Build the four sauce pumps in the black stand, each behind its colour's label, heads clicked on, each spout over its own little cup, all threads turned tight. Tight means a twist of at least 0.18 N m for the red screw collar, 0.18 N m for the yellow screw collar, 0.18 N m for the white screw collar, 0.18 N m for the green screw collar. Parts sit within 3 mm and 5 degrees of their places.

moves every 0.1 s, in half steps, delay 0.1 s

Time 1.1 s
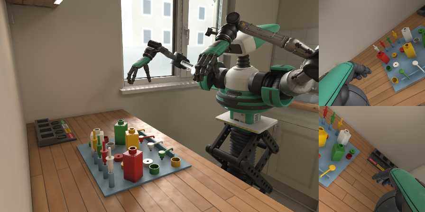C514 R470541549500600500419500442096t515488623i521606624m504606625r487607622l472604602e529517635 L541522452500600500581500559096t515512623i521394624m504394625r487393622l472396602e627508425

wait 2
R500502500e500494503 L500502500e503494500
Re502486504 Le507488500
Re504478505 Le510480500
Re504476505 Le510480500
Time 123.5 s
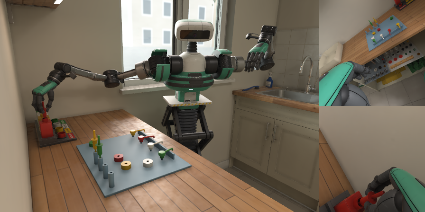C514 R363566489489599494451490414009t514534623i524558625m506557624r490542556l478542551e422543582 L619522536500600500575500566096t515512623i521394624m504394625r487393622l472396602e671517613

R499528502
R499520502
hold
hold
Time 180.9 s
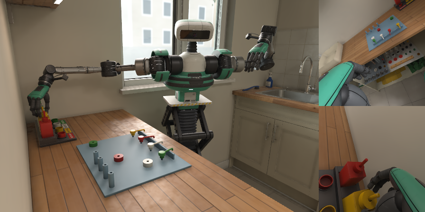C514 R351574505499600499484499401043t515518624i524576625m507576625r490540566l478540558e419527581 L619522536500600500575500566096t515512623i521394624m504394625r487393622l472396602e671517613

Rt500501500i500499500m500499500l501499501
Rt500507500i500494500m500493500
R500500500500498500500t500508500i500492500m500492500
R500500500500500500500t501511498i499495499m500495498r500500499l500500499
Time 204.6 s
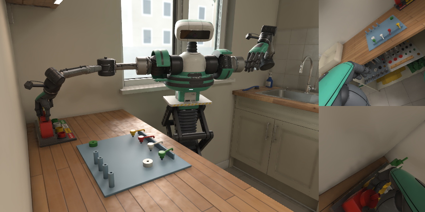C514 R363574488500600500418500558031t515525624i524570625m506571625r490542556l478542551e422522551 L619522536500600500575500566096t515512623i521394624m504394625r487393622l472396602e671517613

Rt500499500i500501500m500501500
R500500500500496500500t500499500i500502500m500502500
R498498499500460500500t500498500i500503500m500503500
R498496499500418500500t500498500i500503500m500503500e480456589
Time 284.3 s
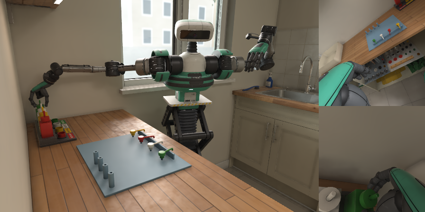C514 R330573540500600500402500481042t514518624i524574625m506575625r490541558l478542552e422529596 L619522537500600500575500566096t515512623i521394624m504394625r487393622l472396602e671517613

R500500500499410502500t501500500i500501500r500500502l500498505
R500500500500410500500r500500502
R500500500500428500500r500500502l501499504
R501500498499462502500l501500502
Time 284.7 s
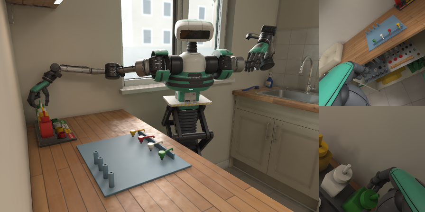C514 R330573540500600500436500423043t515518624i524575625m506575625r490541561l478539557e421532592 L619522537500600500575500566096t515512623i521394624m504394625r487393622l472396602e671517613

Rr500500502
Rr500500502l500500501
Rr500500502
Rt500505500i500495500m500495500r500499502
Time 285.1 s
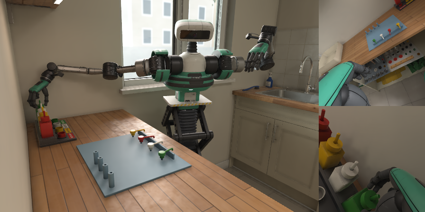C514 R330573540499600499450499414043t515518624i524576625m506575625r490541564l479539559e420531587 L619522536500600500575500566096t515512623i521394624m504394625r487393622l472396602e671517613

R500500500500498500500t500510500i500490500
Rt500505500i500495500m500495500
R501498498500502500500t500501500i500494500
R500498500501510498500t500504499i499498499m500497499
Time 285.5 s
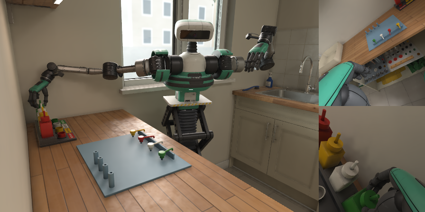C514 R330573540499600499450499413033t515523625i524570626m506572626r490540566l478539560e420531587 L619522536500600500575500566096t515512623i521394624m504394625r487393622l472396602e671517613

R499500502500522500500t501510498i499496499m500496499r500501498l501500498
R500500500500542500500t502515497i499496499m500495498r500500497
R500498500500568500500t502514497i499495499r500500497l501500497
R500498500498586499500t502514497i499493499m500493498r500500497e513494544 Le499500502
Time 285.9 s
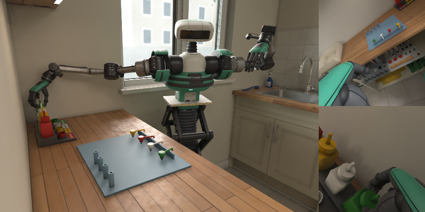C514 R330573540499600500436500423031t514524624i524569625m506571625r490540564l479539558e421532592 L619522536500600500575500566096t515512623i521394624m504394625r487393622l472396602e671517613

R501498498497592500500t502513497r500500497l501500497
R501500498497592500500i499492498r500500497
R500500500498596499500
R498500499498600499500i499493498r500501497l500500498
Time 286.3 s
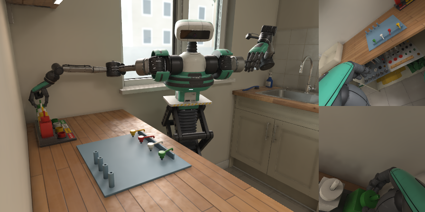C514 R330573540499600499402499479030t515524624i524569626m506571625r490540560l479539555e422529598 L619522537500600500575500566096t515512623i521394624m504394625r487393622l472396602e671517613

R500500497500602500500
R501500498500596500500
R501498498501560498500r499501498l500501498
R503498500501522498500
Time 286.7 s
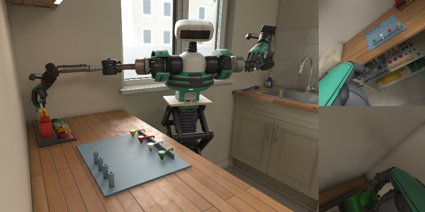C514 R330573540499600499413500549030t515524624i524568625m506570625r491541558l479539553e419525584 L619522537500600500575500566096t515512623i521394624m504394625r487393622l472396602e671517613

hold
Rr500502499l500501499
hold
hold
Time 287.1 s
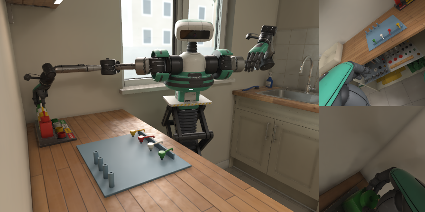C514 R330573540499600499418500557030t515524624i524568625m506570625r490542556l478541551e418524580 L619522537500600500575500566096t515512623i521394624m504394625r487393622l472396602e671517613

R498500499t502510498i499495499m500495499
Rt501503500i500498500m500498500
Rt500499500i500501500m500501500r500499500
R502498501500496500500t500499500i500501500m500501500
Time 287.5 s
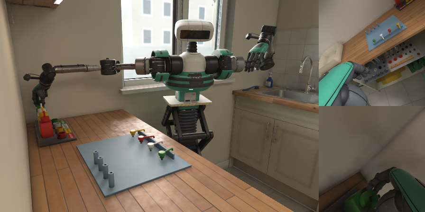C514 R330573540499600499418500557031t515524625i524569626m506571626r490543556l478541551e418524580 L619522536500600500575500566096t515512623i521394624m504394625r487393622l472396602e671517613

R500498500500456500500t500499500i500502500m500502500
R500498500500412500500t500498500i500502500m500503500
R500498503500392500500t500495500i500506500m500505500r500500502l500499501
R500498503500390500500t500496500m500503500r500499504l500499503
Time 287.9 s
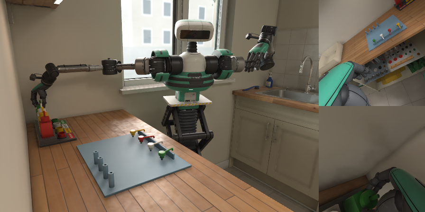C514 R330573540500600500404500528036t515521625i524571626m506573626r490542556l478541551e420525589 L619522536500600500575500566096t515512623i521394624m504394625r487393622l472396602e671517613

R502500501499398502500i499503500r500499507l501498506
R500500500499406502500r500499506
R498500499499410502500
R498500499500412500500r500500502l500500503
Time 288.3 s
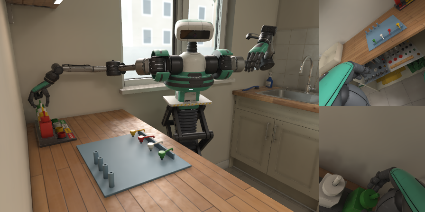C514 R331573540500600500411500454043t515518625i524576626m506576626r490541562l479539556e422529598 L619522537500600500575500566096t515512623i521394624m504394625r487393622l472396602e671517613

R500500500500418500500r500500502l500500502
R500500500499446502500r500500502
Rl500500501
R502498501
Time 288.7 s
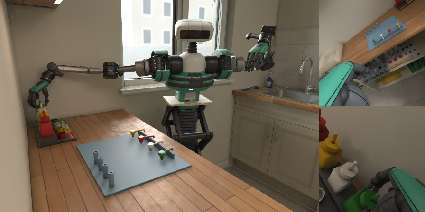C514 R330573540499600499448499414044t515518625i523576626m506576626r490541565l479539559e420530587 L619522537500600500575500566096t515512623i521394624m504394625r487393622l472396602e671517613

R502498501
hold
Rt500504500i500496500m500496500
R500500500500498500500t500506500i500494500m500494500
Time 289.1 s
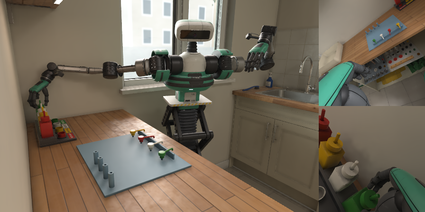C514 R330573540499600500450499414044t515518625i523576626m506576626r490541566l478539559e420530587 L619522537500600500575500566096t515512623i521394624m504394625r487393622l472396602e671517613

Ri500494500m500494500
R500498500500502500500t500505500i500494500m500494500
R500498500500506500500t500502499i500498499m500498499
R500500500500516500500t501507498i500497499m500497498l501500499
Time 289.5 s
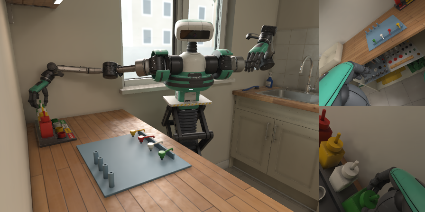C514 R330573540499600499450499414033t515522625i524570626m506571626r490541566l478539559e420530587 L619522536500600500575500566096t515512623i521394624m504394625r487393622l472396602e671517613

R500500500500532500500t501512497i500496499m500495498r500500497l501501497
R499498502500556500500t501514497i499494499m500494498
R499498502498576499500r500500497l501500497
R502498501498588499500i499493499m500493498r500500497l500500498e510482534
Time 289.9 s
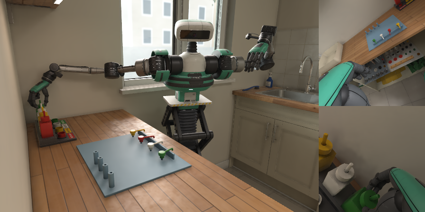C514 R330573540499600500430500429031t514524624i524569625m506570625r490541563l479540557e421531594 L619522536500600500575500566096t515512623i521394624m504394625r487393622l472396602e671517613

R501498498497592500500l500500498
R500500497499594502500t502513498r500500497l500500498
R500500497500598500500
R500498497498602499500t503513497i499494498r500501497l500501498
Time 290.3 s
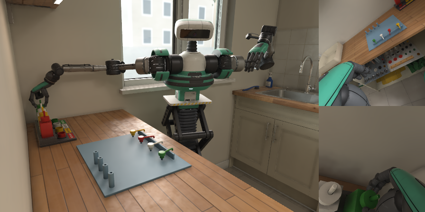C514 R330573540499600499401499488031t514524624i524569626m506570625r490541560l479539554e422526597 L619522537500600500575500566096t515512623i521394624m504394625r487393622l472396602e671516614

R501500498498602499500e482494413
R503500500501580498500
R503498500501540498500r499501498l500501499
hold
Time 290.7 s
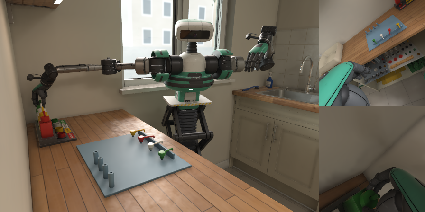C514 R330574540499600499416500554031t515524624i524569625m506570625r490541558l479540552e419524582 L619522536500600500575500566096t515512623i521394624m504394625r487393622l472396602e671517613

hold
hold
Rt501506499i499497499m500496499
R500500497t499500500i500500501m500499500
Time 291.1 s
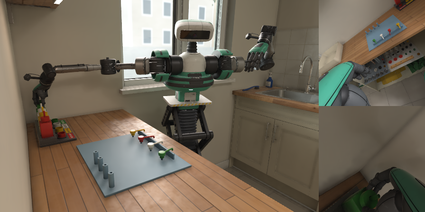C514 R330573540499600499418500557031t515524624i524569625m506570625r490542556l478541551e418524580 L619522537500600500575500566096t515512623i521394624m504394625r487393622l472396602e671517613

Rt500499500i500501500m500501500
R500500500500494500500t500499500i500502500m500502500
R500498500500456500500t500498500m500503500
R499498502500414500500t500498500i500503500m500503500
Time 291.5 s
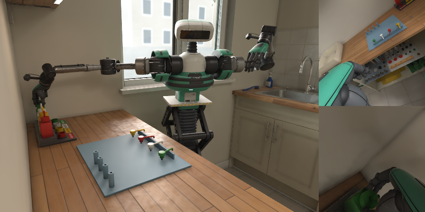C514 R330574540499600499417500556034t515522624i524571626m506572626r490542556l478541551e418524581 L619522536500600500575500566096t515512623i521394624m504394625r487393622l472396602e671517613

R502498504500392500500t500496500i500504500m500504500r500500503l500499502
R503498502500390500500r500499504l501497503
R500498500500398503500r501497505l501498505
R498500499499406502500r500499505l500500504
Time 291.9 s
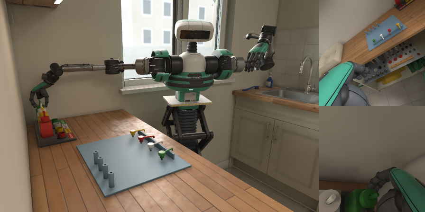C514 R331573540500600500401500488042t515519624i524575626m506576626r490542559l478540553e421526596 L619522537500600500575500566096t515512623i521394624m504394625r487393622l472396602e671517613

R497500500500410500500r500500504l500500502
R499500502500410500500r500501503l500500502
R500500500499416502500r500500502
R501500498499448502500r500500502l501500502
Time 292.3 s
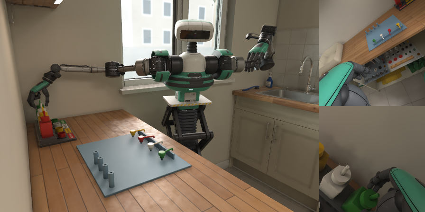C514 R330573540500600501431500428043t515518624i524575626m506576626r490540564l478539557e421530594 L619522537500600500575500566096t515512623i521394624m504394625r487393622l472396602e671517613

R501500498500480500500
R502498501500496500500
hold
hold
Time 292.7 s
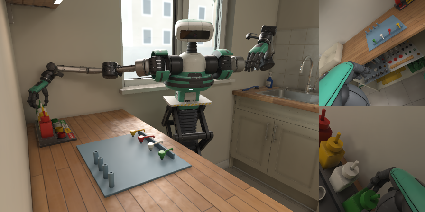C514 R330573540499600499450499413043t515518624i524575626m506576626r490540566l479539559e420530587 L619522536500600500575500566096t515512623i521394624m504394625r487393622l472396602e671517613

Rt500503500i500497500m500496500
R500500500500498500500t500509500i500494500m500491500
R500500500500500500500t500510500m500494500
R500500500500506500500t500504500i500494500m500494499
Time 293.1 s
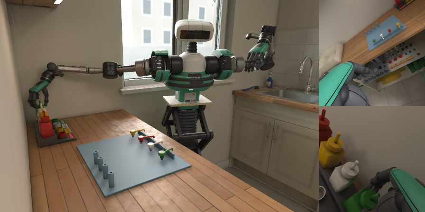C514 R330573540499600499450499413037t515521624i524573626m506573626r490540566l479539559e420530587 L619522537500600500575500566096t515512623i521394624m504394625r487393622l472396602e671517613

R499500502500518500500i499498500m500497499
R499500502500532500500t501506498i499497499m500494498r500500499l500500499
R500500500500556500500t502512497i499496499m500493498r500500497l500500497
R500500500500576500500t502514497i499495499m500492498
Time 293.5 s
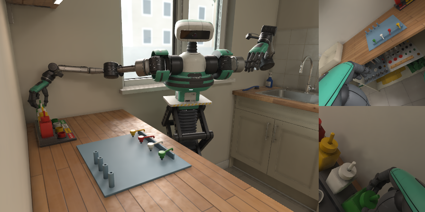C514 R330573540499600500439499421032t515523625i524569626m506571626r490540566l479539559e421531591 L619522537500600500575500566096t515512623i521394624m504394625r487393622l472396602e671517613

R500498500498588499500i499494499m500492497r500500497l501501497e508482530
R501498498497592500500t501513497r500500497l501501498
R500500497497594500500l501501498
R500500497500598500500r500500497l500500498
